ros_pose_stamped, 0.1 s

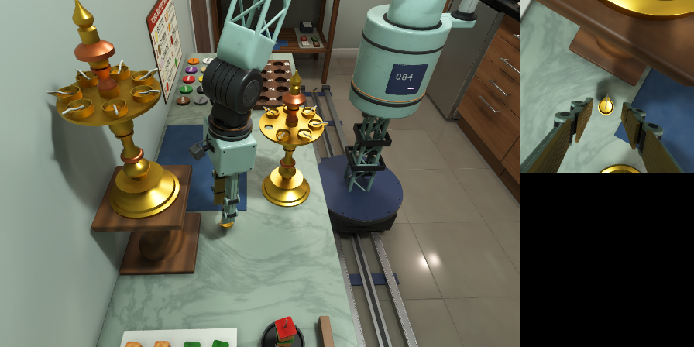R 665 -639 87, 4 -12 -99, -93 -37 1, 56. Camera 1197 -564 726, -71 2 -70, 3 100 1
pose: {position: {x: 0.6649, y: -0.6391, z: 0.0871}, orientation: {x: 0.826, y: -0.560, z: 0.048, w: 0.038}}
gripper: {position: 0.0558}

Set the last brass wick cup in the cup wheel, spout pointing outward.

pose: {position: {x: 0.6660, y: -0.6388, z: 0.0829}, orientation: {x: 0.827, y: -0.558, z: 0.056, w: 0.039}}
